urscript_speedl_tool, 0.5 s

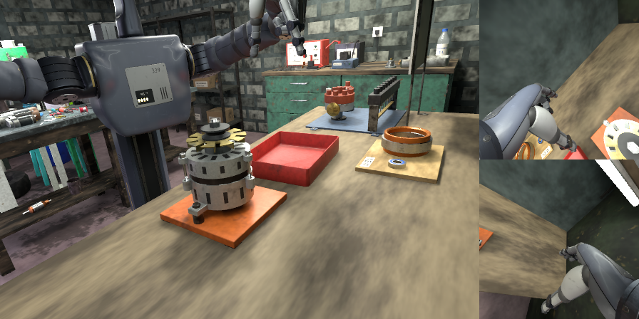R -406 -50 380, 0 100 0, 62 0 -79, 96, tips 15 -12 123, 21 106 124, 4 106 125, -13 107 122, -28 104 102. L 61 22 550, -1 100 -1, -62 0 78, 69, tips 15 10 124, 15 -103 124, 6 -43 75, -10 -40 67, -22 -39 60. Camera 345, -3 37 93, 100 9 0

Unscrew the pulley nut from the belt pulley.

speedl(in_tool([0.000, 0.000, 0.000, 0.00, 0.00, 0.00]), a=5) # right
rq_move(0) # right
set_thumb([0.000, 0.000, 0.000]) # right
set_index([0.000, 0.000, 0.000]) # right
set_middle([0.000, 0.000, 0.000]) # right
set_ring([0.000, 0.000, 0.000]) # right
set_little([0.000, 0.000, 0.000]) # right
speedl(in_tool([0.013, 0.074, 0.067, 0.11, 0.64, -0.19]), a=5) # left
rq_move(152) # left
set_thumb([0.000, -0.020, 0.001]) # left
set_index([0.000, 0.018, 0.001]) # left
set_middle([0.001, -0.003, -0.001]) # left
set_ring([0.000, -0.002, 0.000]) # left
set_little([0.002, -0.002, 0.000]) # left
